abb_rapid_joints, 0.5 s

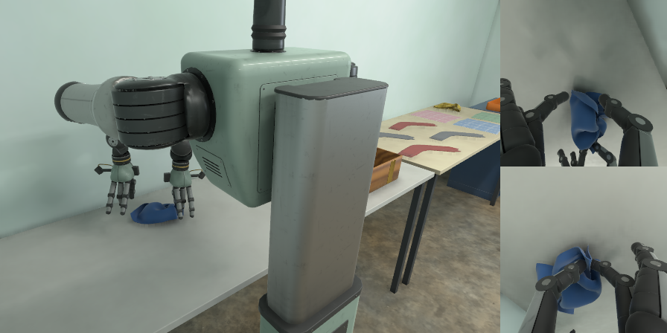R joints 84 11 -118 75 -54 5 -16, 554 -25 44, -1 14 -99, -99 13 3, 0, tips 0 -4 144, 23 78 145, 0 13 146, -23 89 140. L joints 85 11 -113 54 -67 9 -86, 641 126 81, 0 0 -100, 74 -67 0, 46, tips 0 33 145, 23 -102 129, 0 -31 146, -23 -99 133. Torso joints 803. Base. Camera -447 450 684, 71 -58 -41, -63 -78 2
T_ROB_R: MoveAbsJ [84.4,11.1,-117.7,75.4,-53.6,5.1,-15.7], vmax, fine, tool0;
T_ROB_R: g_MoveTo 0.0;
T_ROB_R: Set_thumb [0.0,-4.4,143.7];
T_ROB_R: Set_index [23.0,77.9,144.8];
T_ROB_R: Set_middle [0.0,13.2,145.9];
T_ROB_R: Set_ring [-23.0,88.9,140.1];
T_ROB_L: MoveAbsJ [84.8,10.7,-112.8,54.2,-67.4,9.4,-85.9], vmax, fine, tool0;
T_ROB_L: g_MoveTo 45.8;
T_ROB_L: Set_thumb [0.0,33.0,145.0];
T_ROB_L: Set_index [23.0,-102.3,129.3];
T_ROB_L: Set_middle [0.0,-30.5,146.4];
T_ROB_L: Set_ring [-23.0,-98.7,132.6];
Set_torso [803.3];
Set_base [0.0,0.0,0.0];

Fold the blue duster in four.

T_ROB_R: Set_thumb [0.0,17.3,130.6];
T_ROB_R: Set_index [23.0,77.5,145.0];
T_ROB_R: Set_middle [0.0,-23.3,124.5];
T_ROB_R: Set_ring [-23.0,89.1,140.3];
T_ROB_L: MoveAbsJ [83.3,12.6,-107.7,55.2,-70.8,5.6,-68.2], vmax, fine, tool0;
T_ROB_L: g_MoveTo 45.7;
T_ROB_L: Set_thumb [0.0,32.8,145.8];
T_ROB_L: Set_index [23.0,-102.6,129.1];
T_ROB_L: Set_middle [0.0,-30.7,146.4];
T_ROB_L: Set_ring [-23.0,-102.7,128.8];
